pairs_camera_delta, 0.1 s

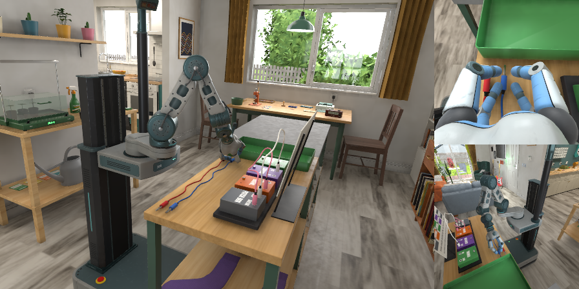R 86 55 1421, 24 49 84, 42 73 -54, 33, tips 0 -26 157, 25 0 158, 0 26 157, -26 0 157. Base. Camera 517, 6 -95 -31

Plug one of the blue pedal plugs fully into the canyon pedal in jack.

position x=+4 y=+1 z=-2 rotation rx=-0.2 ry=+1.6 rz=+0.5 index index_x=+0 index_y=+0 index_z=-1 middle middle_x=+0 middle_y=+0 middle_z=+0 ring ring_x=+0 ring_y=+0 ring_z=+0 | base forward=+0 left=+0 turn_left=+0.0
